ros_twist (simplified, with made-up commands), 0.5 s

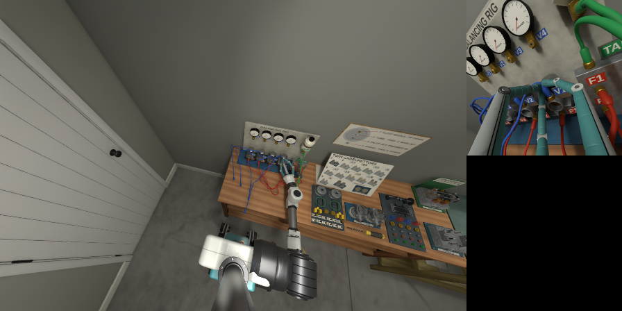R 690 -212 135, 94 31 -14, 2 -48 -88, 8, tips 0 -11 200, 13 -8 199, -3 -5 200. Base. Camera 32 16 1184, 50 13 -86, 25 -97 0

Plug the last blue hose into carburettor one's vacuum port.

twist: {linear: {x: 0.000, y: 0.001, z: 0.007}, angular: {x: 0.00, y: 0.00, z: 0.00}}
gripper: {position: 0.049}
thumb: {thumb_x: 0.000, thumb_y: 0.000, thumb_z: 0.000}
index: {index_x: 0.000, index_y: 0.000, index_z: 0.000}
middle: {middle_x: 0.000, middle_y: 0.000, middle_z: 0.000}
cmd_vel: {linear: {x: 0.000, y: 0.000}, angular: {z: 0.000}}
